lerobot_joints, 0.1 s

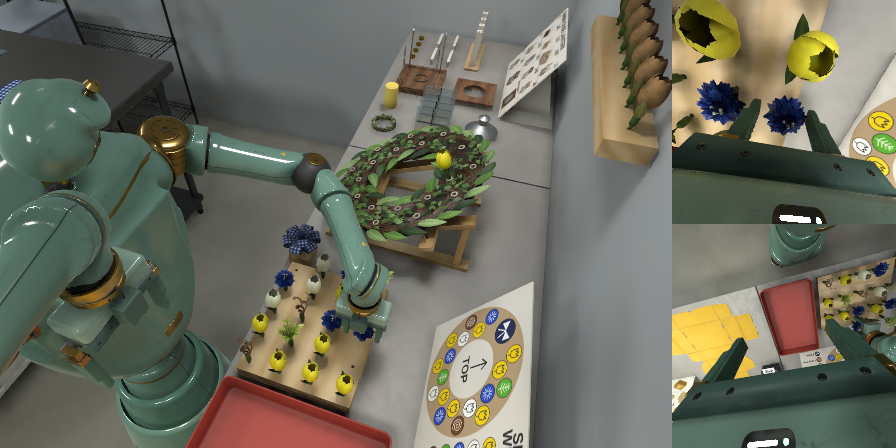R joints 134 42 -79 116 -100 138 -149, 307 -165 432, 0 0 -100, 0 100 0, 110. L joints 78 27 -84 79 106 -102 -5, 535 146 47, 0 0 -100, 100 1 0, 62. Torso joints 353. Base. Camera 662 -338 971, -24 62 -75, 94 35 -1
{"right_j1.pos": 133.6, "right_j2.pos": 41.9, "right_j3.pos": -78.9, "right_j4.pos": 115.5, "right_j5.pos": -99.5, "right_j6.pos": 137.6, "right_j7.pos": -148.8, "right_grip.pos": 100, "left_j1.pos": 78.3, "left_j2.pos": 26.6, "left_j3.pos": -84.4, "left_j4.pos": 79.1, "left_j5.pos": 106.3, "left_j6.pos": -102.0, "left_j7.pos": -5.2, "left_grip.pos": 57, "t1.pos": 353.0, "forward.pos": 0.0, "left.pos": 0.0, "turn_left.pos": 0.0}

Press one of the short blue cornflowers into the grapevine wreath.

{"right_j1.pos": 133.6, "right_j2.pos": 41.9, "right_j3.pos": -78.9, "right_j4.pos": 115.5, "right_j5.pos": -99.5, "right_j6.pos": 137.6, "right_j7.pos": -148.8, "right_grip.pos": 100, "left_j1.pos": 78.3, "left_j2.pos": 26.5, "left_j3.pos": -84.3, "left_j4.pos": 78.9, "left_j5.pos": 106.2, "left_j6.pos": -101.9, "left_j7.pos": -5.4, "left_grip.pos": 54, "t1.pos": 353.0, "forward.pos": 0.0, "left.pos": 0.0, "turn_left.pos": 0.0}
